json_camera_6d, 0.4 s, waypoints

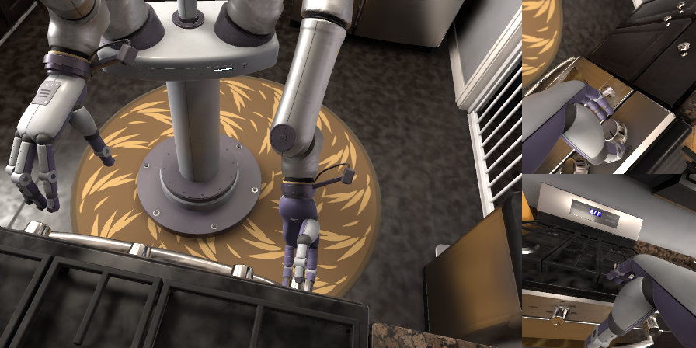R -278 7 595, 11 84 54, -43 53 -74, 105, tips 17 -9 137, 28 112 138, 5 113 138, -17 113 134. L 70 187 675, -16 82 -55, -15 -57 -80, 53, tips 16 -16 137, 26 -86 138, 6 -86 138, -15 -86 134. Camera 1497, 9 -55 -83
{"right": {"position": [-0.278, 0.007, 0.595], "rotation": [0.898, 0.152, -0.413, -0.427, 0.525, -0.736], "gripper": 0.105, "thumb": [0.017, -0.009, 0.137], "index": [0.028, 0.112, 0.138], "middle": [0.005, 0.113, 0.138], "ring": [-0.017, 0.113, 0.134]}, "left": {"position": [0.070, 0.187, 0.675], "rotation": [0.974, 0.047, -0.220, -0.154, -0.575, -0.804], "gripper": 0.053, "thumb": [0.016, -0.016, 0.137], "index": [0.026, -0.086, 0.138], "middle": [0.006, -0.086, 0.138], "ring": [-0.015, -0.086, 0.134]}}

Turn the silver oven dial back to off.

{"right": {"position": [-0.260, 0.006, 0.615], "rotation": [0.600, 0.101, -0.794, -0.712, 0.519, -0.472], "gripper": 0.070, "thumb": [0.017, 0.011, 0.137], "index": [0.026, 0.094, 0.139], "middle": [0.005, 0.092, 0.138], "ring": [-0.016, 0.092, 0.134]}, "left": {"position": [0.078, 0.159, 0.692], "rotation": [0.972, 0.039, -0.232, -0.169, -0.575, -0.801], "gripper": 0.056, "thumb": [0.016, -0.015, 0.137], "index": [0.026, -0.088, 0.138], "middle": [0.005, -0.088, 0.138], "ring": [-0.015, -0.089, 0.134]}}
